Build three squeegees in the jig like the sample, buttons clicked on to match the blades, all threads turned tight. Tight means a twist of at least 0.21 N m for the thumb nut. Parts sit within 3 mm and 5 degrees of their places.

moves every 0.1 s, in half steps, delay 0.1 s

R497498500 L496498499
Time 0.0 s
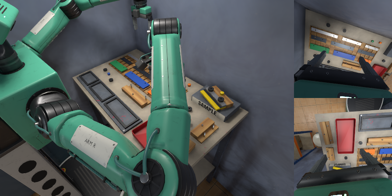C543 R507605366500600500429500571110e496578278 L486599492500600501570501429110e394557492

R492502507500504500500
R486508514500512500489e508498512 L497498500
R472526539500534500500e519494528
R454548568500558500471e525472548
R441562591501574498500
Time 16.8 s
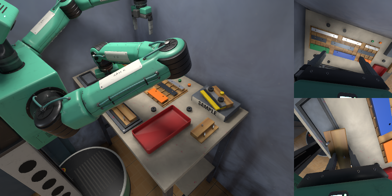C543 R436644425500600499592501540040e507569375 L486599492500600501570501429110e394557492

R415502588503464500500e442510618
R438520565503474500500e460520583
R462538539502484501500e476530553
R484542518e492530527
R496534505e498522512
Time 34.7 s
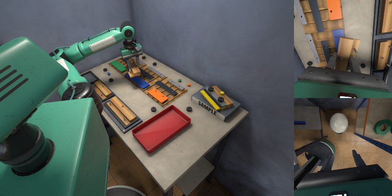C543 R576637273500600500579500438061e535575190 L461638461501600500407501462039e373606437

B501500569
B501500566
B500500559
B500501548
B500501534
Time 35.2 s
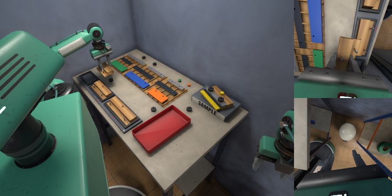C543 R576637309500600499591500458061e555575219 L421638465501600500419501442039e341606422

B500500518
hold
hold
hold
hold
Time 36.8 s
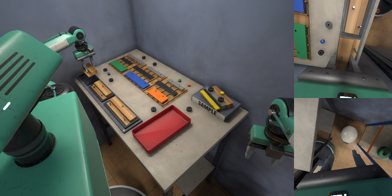C543 R575637314500600500592500461061e557574223 L395645478501600501421501439039e331598410

L488542506
Re500498503 L497528498e502510501
L501512496
L500502497
hold
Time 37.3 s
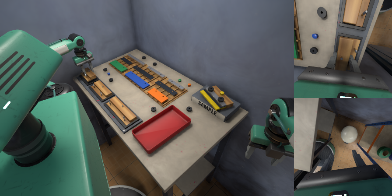C543 R575637314500600500592500461061e557574223 L392653479500600501421501439039e330599409

hold
hold
hold
hold
L498496499
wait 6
L501498496501500496500
L502500497503502490500
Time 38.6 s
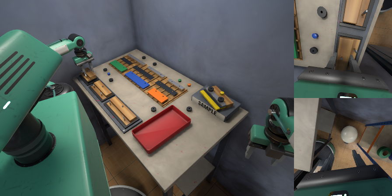C543 R575637314500600500592500461061e557574223 L392654479501600501421501439039e330599409

L500502497503502490500
L497504498502500491500
L494504498501500493500
L491502498
L494502498500500503500
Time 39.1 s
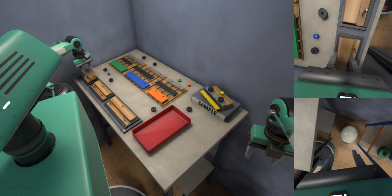C543 R575637314500600500592500461061e557574223 L392655479509600503421508440039e328602406

L500506497501500506500
L502512497498500512500
L502514497498500516500
L500508497498500512500
L500500497
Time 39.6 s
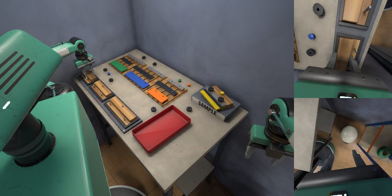C543 R575637314500600500592500461061e557574223 L392659479499600502420501440039e330600409

hold
hold
hold
hold
L500498497500500500510
L500498497500500500509
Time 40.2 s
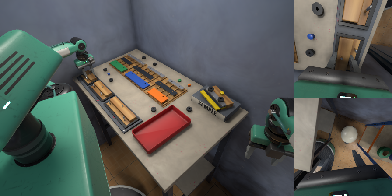C543 R575637314500600500592500461061e557574223 L392659479499600501420500440047e330599410

hold
hold
L498494499
L498482499
L501466498e505502507
L513448506
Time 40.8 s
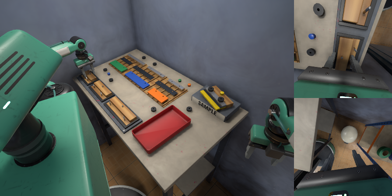C543 R575637314500600500592500461061e557574223 L392656480499600501420500440048e330599410

L533442519500500500505
L567460538
L598484557500500500508e574502590
L613496567e589504594
L616498569e599504591
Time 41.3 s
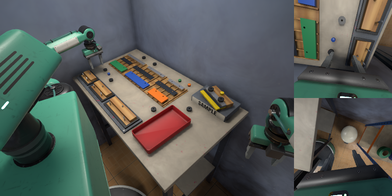C543 R575637314500600500592500461061e557574223 L413647492499600501420500440060e345598428

L611498566501500498500e602506581
L602498558e599504568
L572508542
L538518523
L514524508501498498500
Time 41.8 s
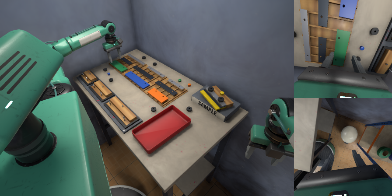C543 R575638314500600500592500461061e557574223 L435649506499600501420500439060e366599443

L502524501
L497514498
hold
hold
hold
L500510497
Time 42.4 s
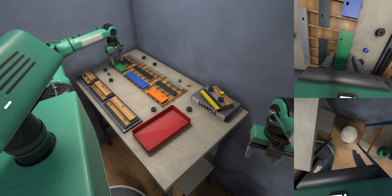C543 R575637314500600500592500461061e557574223 L436653506500600501421501439060e366599443

L500524497
L500530497
L500528497
L500520497
L500510497500502500494
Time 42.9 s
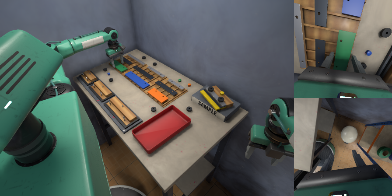C543 R575637314500600500592500461061e557574223 L436659506500600501421500439060e367599443

hold
hold
hold
L498498499502498501486
hold
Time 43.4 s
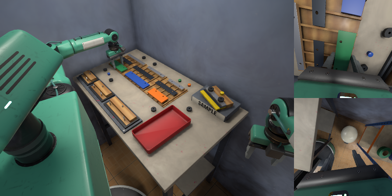C543 R575637314500600500592500461061e557574223 L436661506500600501420500440054e367599443

L500498497500500500500
hold
hold
hold
L498484499
L498464496
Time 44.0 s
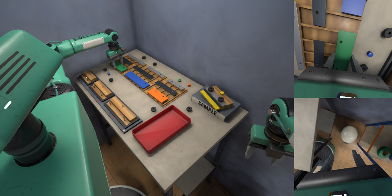C543 R575637314500600500592500461061e557574223 L436660506500600501421500439049e367599443

L496438492
L494422482
L483438451
L471468418e442504467
L459488391
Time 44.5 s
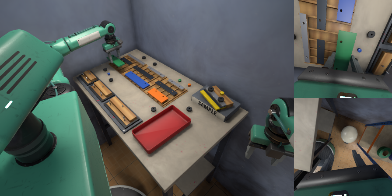C543 R575637314500600500592500461061e557574223 L433646496499600502421501439049e359599439

L453496376
L452498370
L452498370e425502430
L454498369e432506428
L452498370e436504423
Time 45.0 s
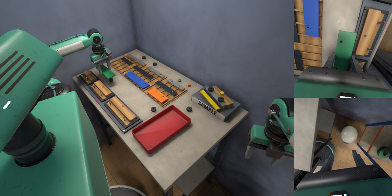C543 R575637314500600500592500461061e557574223 L421646463500600502421501439049e338599420

L453498373e443500421
L458500382e450504425
L469504414
L481508449
L491512475
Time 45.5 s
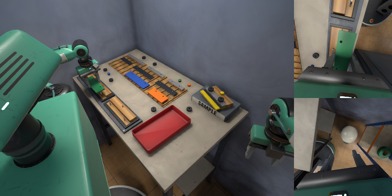C543 R575637313500600500592500461061e557574223 L412647438500600502421501439049e327600403

L497512490
L500506497498500499500
hold
hold
hold
L498498499
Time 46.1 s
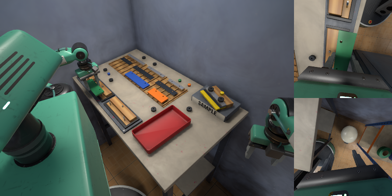C543 R575637314500600500592500461061e557574223 L411649436500600501421500439049e325600401

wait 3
L500502497
L500506497502500501500
L498508496
L497506498
L498506499
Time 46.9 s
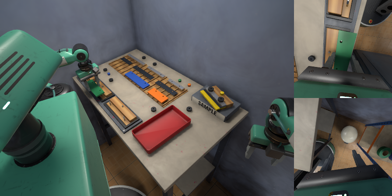C543 R575637314500600500592500461061e557574223 L411651436499600501421500439049e325599401

L500508497
L500508497
L500506497e502508504
L498502499
hold
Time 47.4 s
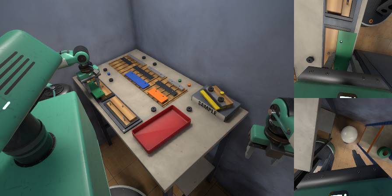C543 R575637314500600500592500461061e557574223 L411653436500600501421500439049e325600401

hold
hold
L500506497
L500514497500500500510
L498510496
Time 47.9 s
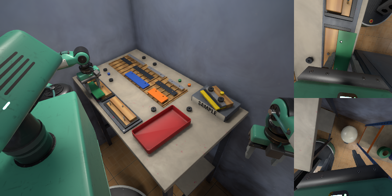C543 R575637314500600500592500461061e557574223 L411655436499600501421500439057e325600401

hold
hold
L498496499
L498484499
L501472498
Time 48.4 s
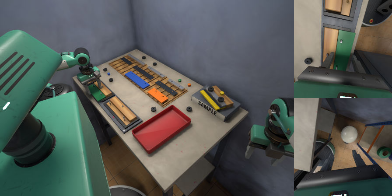C543 R575637314500600500592500461061e557574223 L411654436500600501421500439059e325600401

L512462497
L531460496500500500497e522504540
L569474496e550502578
L603490495500500500497e580496612
L625498494e604494626
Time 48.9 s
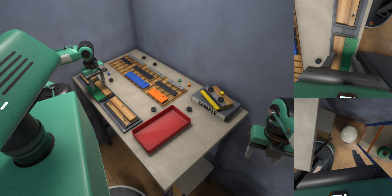C543 R575637314500600500592500461061e557574223 L422647436500600501421500439053e330600410

L630498494500500500496e618500622
L631498492
L631498492501500498496
L634498492
L633498493501500498497
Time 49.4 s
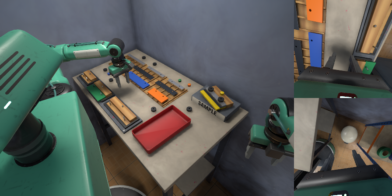C543 R575637314500600500592500461061e557574223 L458647435500600501421500439045e363599441

L631498492
L633496493
L633496493e643506529
L630498494e640498517
L625496494
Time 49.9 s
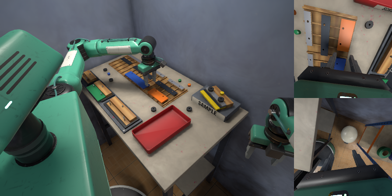C543 R575637314500600500592500461061e557574223 L495647434500600501421500439042e402601455

L612498494
L575510496
L540522498
L512524502
L500522500
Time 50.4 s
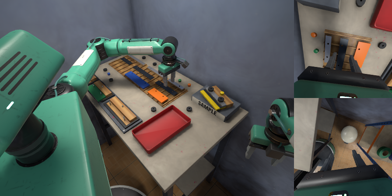C543 R575637314500600500592500461061e557574223 L517651433500600501421501439042e427603455

L497514500
hold
hold
hold
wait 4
L498512499
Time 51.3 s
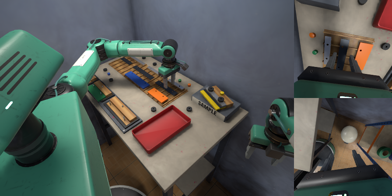C543 R575637314500600500592500461061e557574223 L517653434500600501421501439042e427603455

L498528499
L498536499
L498534499
L500524497
L500514497500500500494
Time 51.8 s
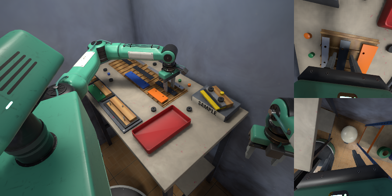C543 R575637314500600500592500461061e557574223 L517660434500600501421501439042e426606455

hold
hold
hold
L498498499500500500486
hold
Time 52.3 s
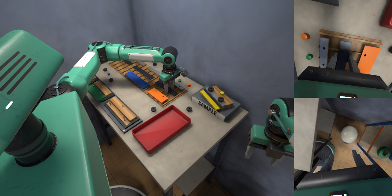C543 R575637314500600500592500461061e557574223 L517662434500600501421501439036e427607455

hold
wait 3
L498484499
L497466498
L495438496e502476501
L485422496
